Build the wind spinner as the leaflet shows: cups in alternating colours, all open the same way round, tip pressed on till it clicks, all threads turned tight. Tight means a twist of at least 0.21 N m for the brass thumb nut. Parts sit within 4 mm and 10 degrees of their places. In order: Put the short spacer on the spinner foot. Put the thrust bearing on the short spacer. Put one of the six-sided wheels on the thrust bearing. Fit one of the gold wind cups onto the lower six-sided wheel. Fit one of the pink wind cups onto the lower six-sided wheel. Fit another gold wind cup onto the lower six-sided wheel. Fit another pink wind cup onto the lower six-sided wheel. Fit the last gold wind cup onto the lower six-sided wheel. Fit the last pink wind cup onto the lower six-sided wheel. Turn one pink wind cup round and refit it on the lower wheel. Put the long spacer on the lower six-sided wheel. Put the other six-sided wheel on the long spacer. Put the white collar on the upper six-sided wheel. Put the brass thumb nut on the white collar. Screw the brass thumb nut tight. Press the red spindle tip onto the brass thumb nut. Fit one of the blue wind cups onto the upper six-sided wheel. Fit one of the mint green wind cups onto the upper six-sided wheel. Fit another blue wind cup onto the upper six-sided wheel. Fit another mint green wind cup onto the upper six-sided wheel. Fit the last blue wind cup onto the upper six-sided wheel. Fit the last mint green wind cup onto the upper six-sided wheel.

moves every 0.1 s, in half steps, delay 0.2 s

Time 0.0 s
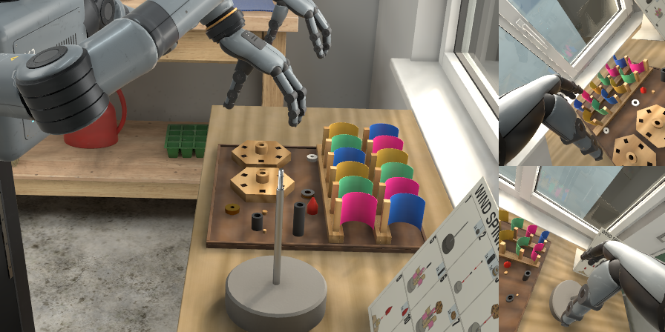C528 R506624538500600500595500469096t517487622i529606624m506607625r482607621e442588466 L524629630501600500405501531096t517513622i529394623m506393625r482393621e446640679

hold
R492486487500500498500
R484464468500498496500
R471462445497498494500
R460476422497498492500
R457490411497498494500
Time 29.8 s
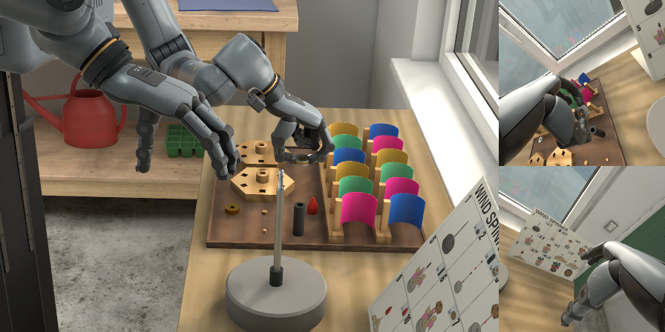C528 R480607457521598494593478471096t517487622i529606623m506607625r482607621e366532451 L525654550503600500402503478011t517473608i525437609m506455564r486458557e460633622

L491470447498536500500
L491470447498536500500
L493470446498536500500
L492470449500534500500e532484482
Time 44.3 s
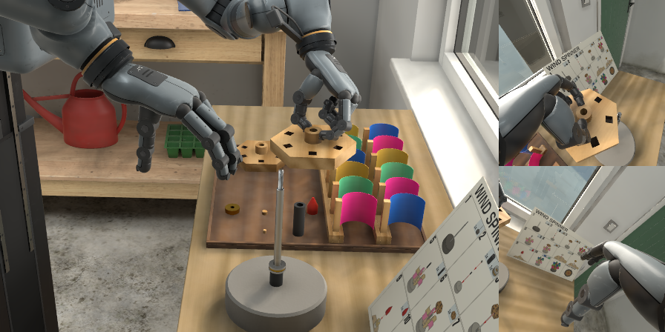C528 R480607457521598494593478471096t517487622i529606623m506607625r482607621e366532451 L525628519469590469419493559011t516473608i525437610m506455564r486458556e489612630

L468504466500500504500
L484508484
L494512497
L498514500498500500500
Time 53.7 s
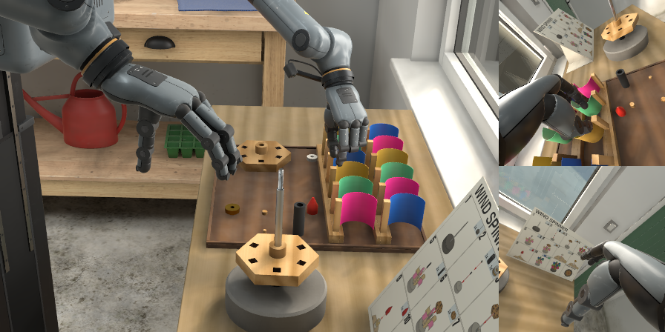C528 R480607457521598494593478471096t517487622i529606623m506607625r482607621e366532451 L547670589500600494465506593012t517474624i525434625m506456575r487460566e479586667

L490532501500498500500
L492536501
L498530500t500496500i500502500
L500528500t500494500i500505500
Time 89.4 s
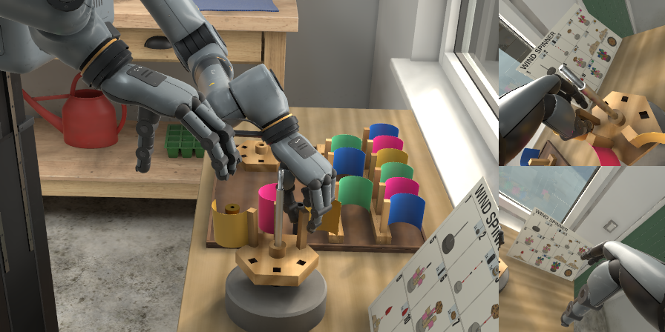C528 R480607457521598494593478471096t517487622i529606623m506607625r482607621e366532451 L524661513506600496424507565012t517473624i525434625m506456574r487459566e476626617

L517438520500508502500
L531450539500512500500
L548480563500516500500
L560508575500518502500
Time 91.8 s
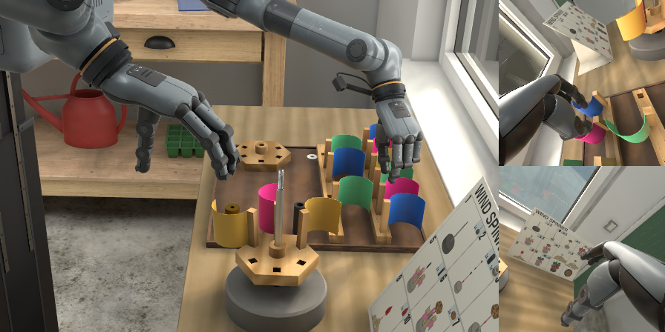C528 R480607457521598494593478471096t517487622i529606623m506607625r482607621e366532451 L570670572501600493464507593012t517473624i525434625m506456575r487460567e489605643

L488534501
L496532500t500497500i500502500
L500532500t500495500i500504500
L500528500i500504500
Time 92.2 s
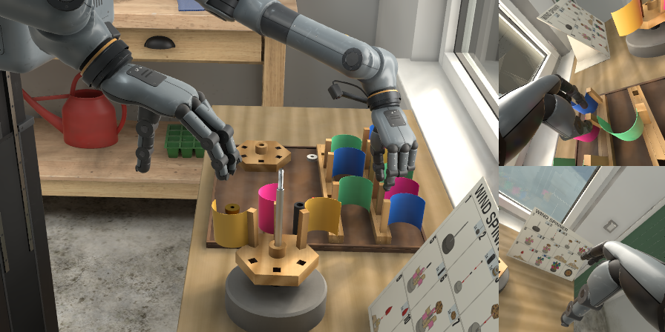C528 R480607457521598494593478471096t517487622i529606623m506607625r482607621e366532451 L568674572500600494464506593012t517473624i525434625m506456575r487460567e488606643

L500516500t500496500i500504500
L500504502t500496500i500504500
Lt500496500i500504500
Lt500496500i500505500
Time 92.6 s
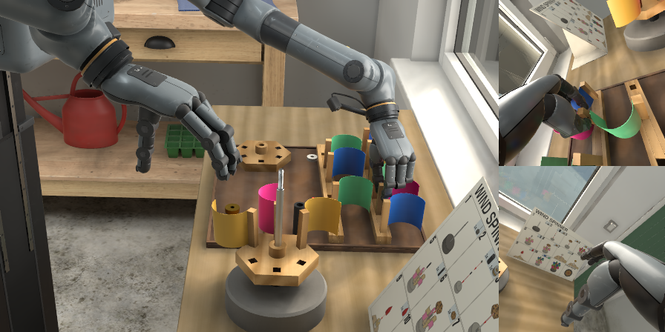C528 R480607457521598494593478471096t517487622i529606623m506607625r482607621e366532451 L568681572500600494464506593005t517468624i525438625m506456575r487460567e488608640

Lt500499500i500501500
Lt501493498i500507498m500500499r500500499
Lt502486495i499513494m500500497r500500497
L500498500t502482493i499517492
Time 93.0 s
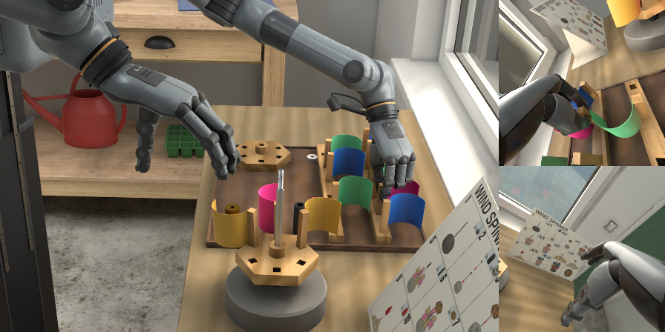C528 R480607457521598494593478471096t517487622i529606623m506607625r482607621e366532451 L568681572500600494464506593001t517466624i525441625m506456575r487460567e488608640

L498494500m500500497r500500497
L498490500t503483494i499517493m500500497r500500497
L500486500m500500497r500500497
L500480500m500500497r500500497
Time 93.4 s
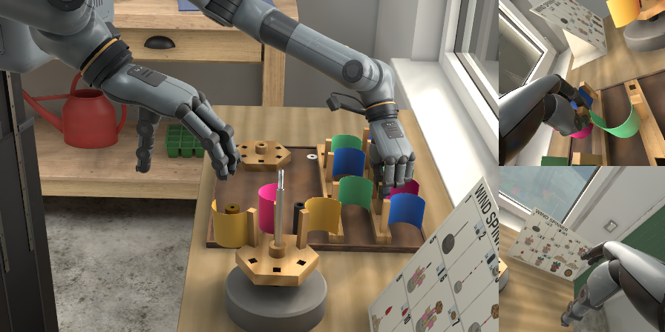C528 R480607457521598494593478471096t517487622i529606623m506607625r482607621e366532451 L567680572500600494464506593000t516464623i524443624m506456571r487459563e487608641

L500474500
L500466500m500500497r500499497
L500456498
L499438492500502500500t505483494m500500497r500499498
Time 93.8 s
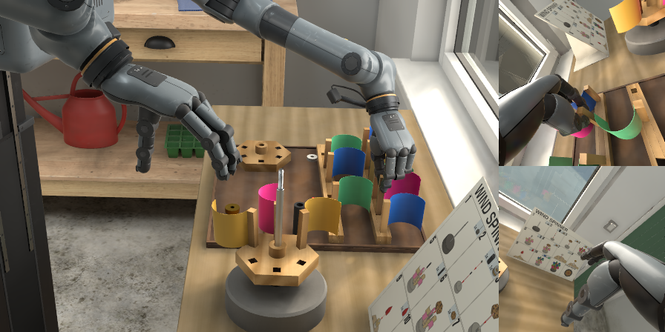C528 R480607457521598494593478471096t517487622i529606623m506607625r482607621e366532451 L568676572500600494463506593000t515464623i524443624m506456568r487459560e487607643

L500422484500504500500
L502416464500508500500
L501422441500510502500m500499499r500499499e532472480
L502440419500512502500
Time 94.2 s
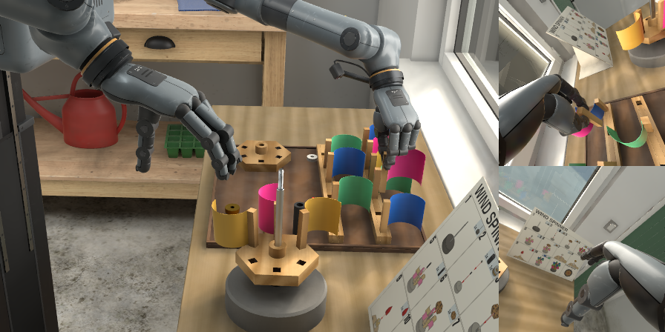C528 R480607457521598494593478471096t517487622i529606623m506607625r482607621e366532451 L568661569500600494465506594000t515464623i524443624m506456564r487458557e488603646

L504460405502514500500
L502480397502514500500
L500490397500514498500
L488494399500514498500
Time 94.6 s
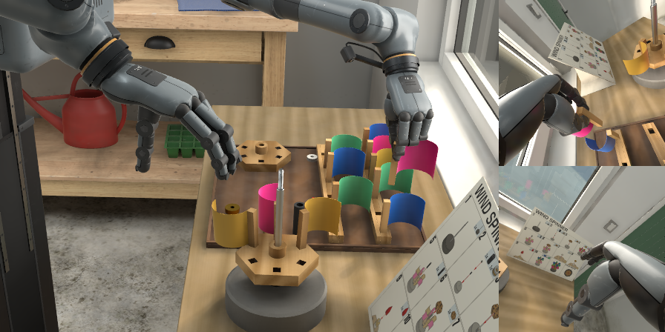C528 R480607457521598494593478471096t517487622i529606623m506607625r482607621e366532451 L568649551499600495475505597000t515464623i524443624m506455564r486457556e496599637

L474496400500514498500
L458496406500516498500
L443496414500516498500t506483494
L429496426500516498500
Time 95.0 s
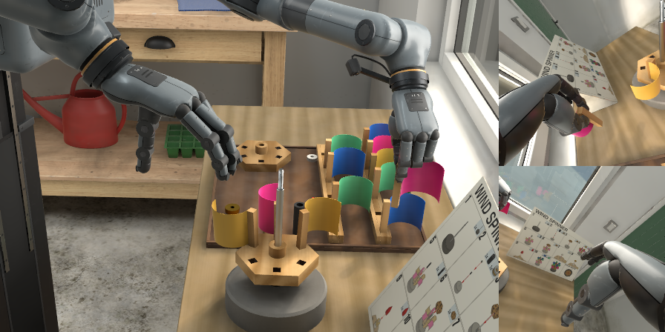C528 R480607457521598494593478471096t517487622i529606623m506607625r482607621e366532451 L564648528499600495486505599000t515464623i524443624m506455564r486457556e501599620

L418494438498516500500
L411496448498514500500e494512497
L408500455500514498500e494512501
L404508457500514500500
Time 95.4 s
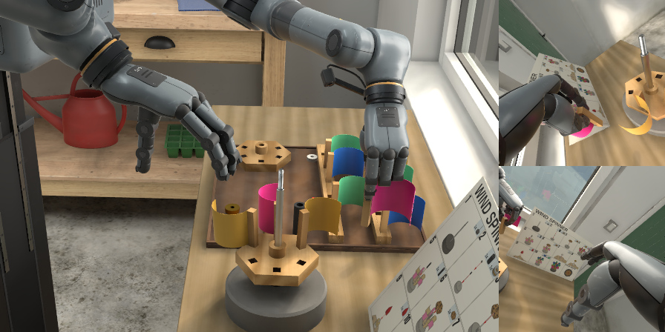C528 R480607457521598494593478471096t517487622i529606623m506607625r482607621e366532451 L548647512499600495498505600000t516464623i524443624m506455564r486457556e501601613

L410516459500514500500
L432528468500512500500
L457534479500510500500
L479524491
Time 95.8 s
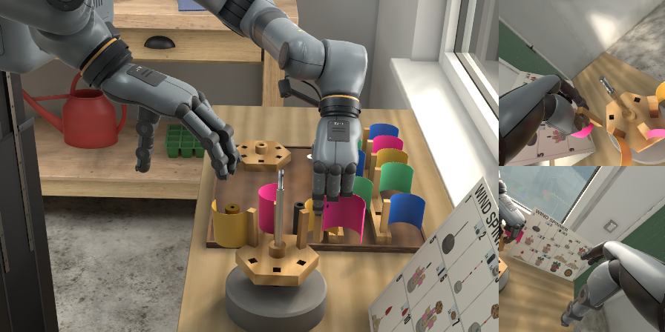C528 R480607457521598494593478471096t517487622i529606623m506607625r482607621e366532451 L528650503500600495509505600000t516464623i524443624m506455564r486457556e499604612

hold
hold
L500500502
hold
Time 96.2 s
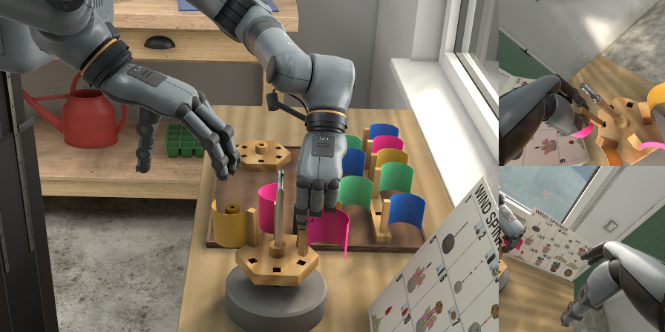C528 R480607457521598494593478471096t517487622i529606623m506607625r482607621e366532451 L524654501500600496512505599000t516464623i524443624m506455564r486457556e497607610

hold
L500510500498508502500t507482494
L498520500494512503500
L498518498
L500512498498500500500
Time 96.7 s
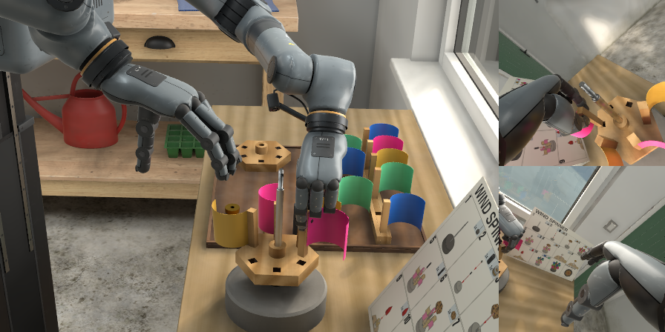C528 R480607457521598494593478471096t517487622i529606623m506607625r482607621e366532451 L524654501499600495513505599000t516464623i524443624m506455564r486457556e497607610

L500506500500494500500
L498504502500488500500
L498506502500486500500
L498508500500488500500
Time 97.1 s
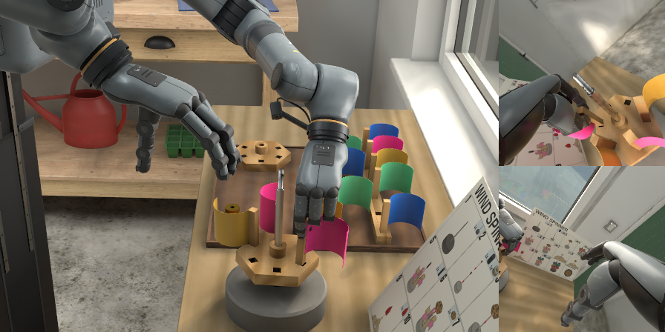C528 R480607457521598494593478471096t517487622i529606623m506607625r482607621e366532451 L524658501498600493515507599000t518464623i524443624m506455564r486457556e496608610

L500512500500496500500t504482494
L500518500502506500500
L500524502502508500500
L498528504
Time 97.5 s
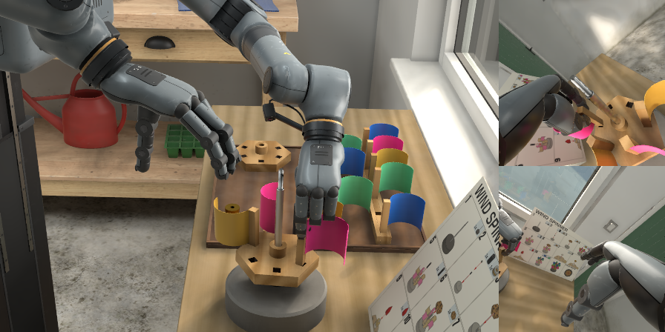C528 R480607457521598494593478471096t517487622i529606623m506607625r482607621e366532451 L524658501499600492508508599000t517464623i524443624m506455564r486457556e495609611

L500520504500494502500
L503508508500484502500
L504506514502474500500
L504506516502468500500
